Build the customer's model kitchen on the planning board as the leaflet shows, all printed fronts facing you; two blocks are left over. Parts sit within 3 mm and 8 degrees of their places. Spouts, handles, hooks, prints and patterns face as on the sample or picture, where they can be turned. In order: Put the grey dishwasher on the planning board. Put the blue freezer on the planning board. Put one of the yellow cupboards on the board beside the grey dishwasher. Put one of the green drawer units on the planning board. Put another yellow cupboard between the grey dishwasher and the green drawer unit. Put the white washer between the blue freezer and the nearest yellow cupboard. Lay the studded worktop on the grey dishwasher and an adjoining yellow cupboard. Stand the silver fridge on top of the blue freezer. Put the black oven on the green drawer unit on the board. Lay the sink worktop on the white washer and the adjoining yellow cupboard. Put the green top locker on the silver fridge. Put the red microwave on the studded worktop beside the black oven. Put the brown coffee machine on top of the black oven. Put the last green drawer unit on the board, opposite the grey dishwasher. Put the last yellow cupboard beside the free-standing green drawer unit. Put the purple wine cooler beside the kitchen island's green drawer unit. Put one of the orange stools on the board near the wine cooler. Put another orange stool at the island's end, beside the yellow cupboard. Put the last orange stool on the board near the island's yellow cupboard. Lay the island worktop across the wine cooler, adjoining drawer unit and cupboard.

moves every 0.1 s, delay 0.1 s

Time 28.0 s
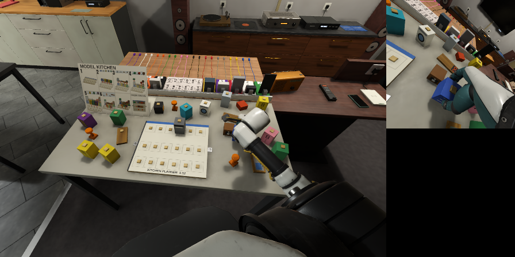C550 R555649372500600500516500599045t515517624i523577625m507577625r490543556l478541551e586616276 E476550

hold
hold
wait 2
R498501501
hold
hold
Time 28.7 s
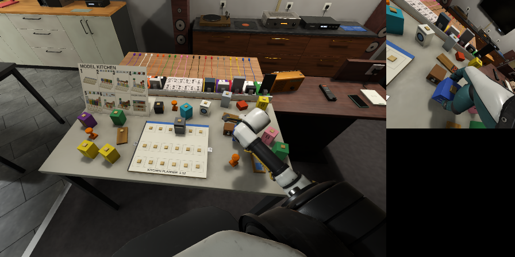C550 R555649372500600500517500599045t515517624i523577625m507577625r490543556l478541551e587616276 E476550

hold
B500502501
Rt504534490m499483495 B501509504
B503519508
B505529511
B506539515
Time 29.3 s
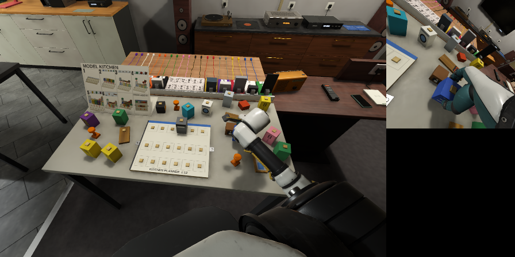C550 R554649372499600500517500599045t516517624i523577625m507577625r490543556l478541551e582616276 E476550

B506548519
B507554522
B508560524
B509565526
B509569528
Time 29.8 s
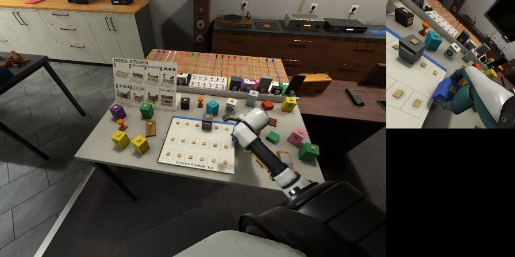C550 R555649372500600500517500599045t516517624i523577625m507577625r490543556l478541551e582616276 E476550

B509570529
B509569528
B509567527
B508566526
B507561525
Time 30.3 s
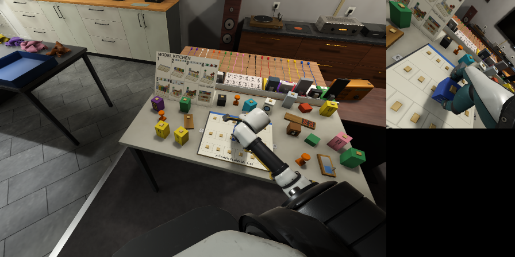C550 R556649373500600500517500599045t516517624i523577625m507577625r490543556l478541551e583616276 E476550

B507554522
B507548519
B506539516
B504530512
B503520508
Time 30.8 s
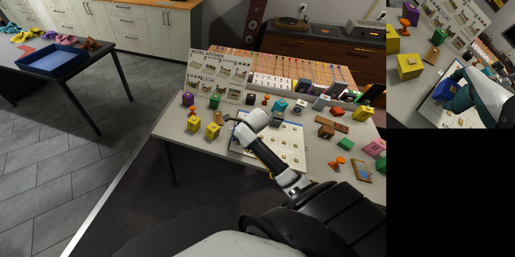C550 R556649373500600500517500599045t516517624i523577625m507577625r490543556l478541551e587615276 E476550

B501510504
hold
hold
hold
Rt502533490
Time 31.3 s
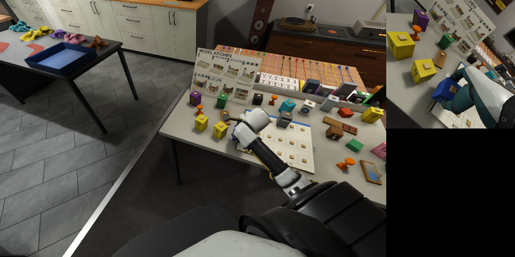C550 R556649373500600500517500599045t516517624i523577625m507577625r490543556l478541551e587615277 E476550

hold
hold
hold
hold
R502500505
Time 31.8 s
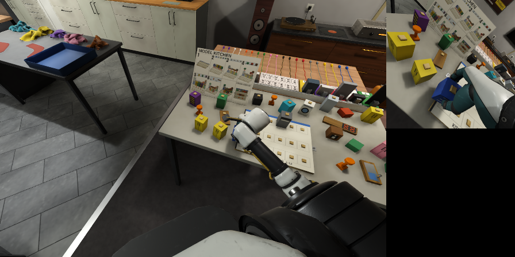C550 R555649372500600500517500599045t515517624i523577625m507577625r490543556l478541551e587616276 E476550

R506500511500501500500
R513500522500503500500
R520500532500505500500
R527500542500505500500
R531500547500506500500
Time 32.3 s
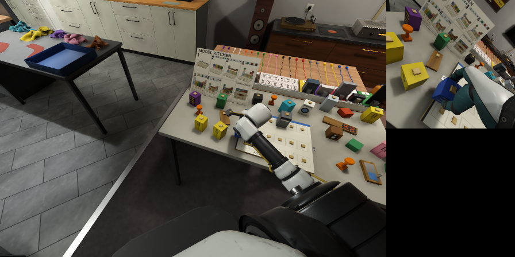C550 R560649381499600500520500598045t515517624i523577625m507577625r490543556l478541551e586614282 E476550

R532500549501506499500
R531499549501506499500
R530500547501506499500
R528500544501506500500
R523504535501505499500
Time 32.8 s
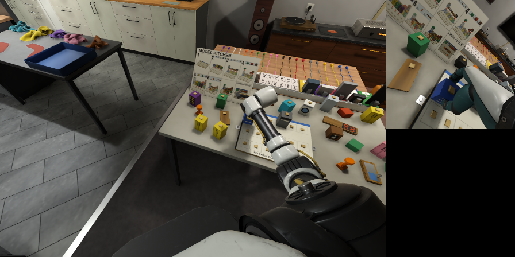C550 R578649407499600500531501595045t515517624i523577625m507577625r490543556l478541551e573608305 E476550

R516507525501504499500
R508510513
R503508506
R500506501
R499502499
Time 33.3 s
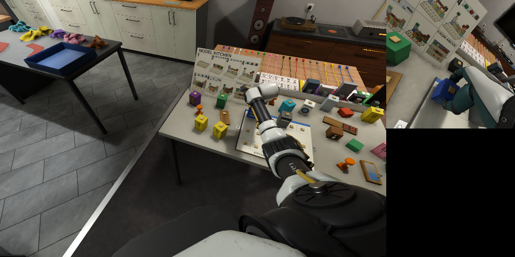C550 R584652417499600500535500594045t515517624i523577625m507577625r490543556l478541551e566603313 E476550

hold
hold
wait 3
R500499499
hold
hold
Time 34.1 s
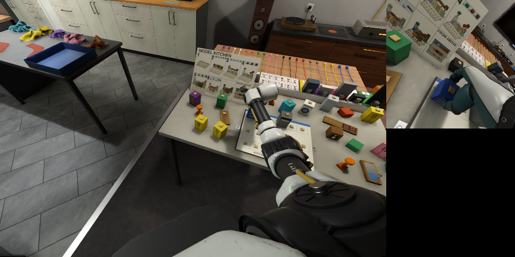C550 R584653417500600500535500594045t515517624i523577625m507577625r490543556l478541551e566603313 E476550

hold
R500499499
R500500498501499501500
R500502498
R499505498
R499506499
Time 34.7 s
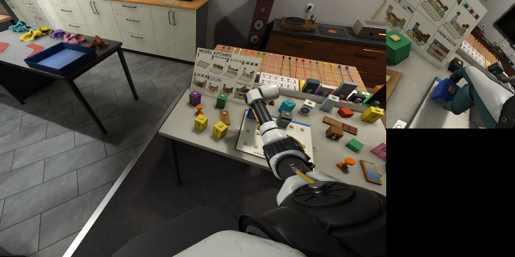C550 R584653416499600501535499594045t515517624i523577625m507577625r490543556l478541551e567604312 E476550

R499506500t501533491
R499505500
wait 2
R500502499t501526494i499488498m499487497
R500501499t500509499i500496500m500496499
R500500499t500499500i500501500m500501500
R500499499t500497500i500503500m500503500
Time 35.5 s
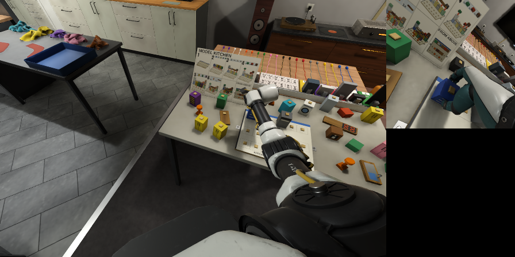C550 R584654417499600501535499594046t515516624i523577625m506577625r490543556l478541551e567604313 E476550

R499494499t500496500i500505500m500505500
R498487498t500491500i500510500m500509500r500498504l500500503
R495478498t500494500i500506500m500505500r500499503l500499503
R490472497m500503500r500498507l501498506
R479474494500502499500
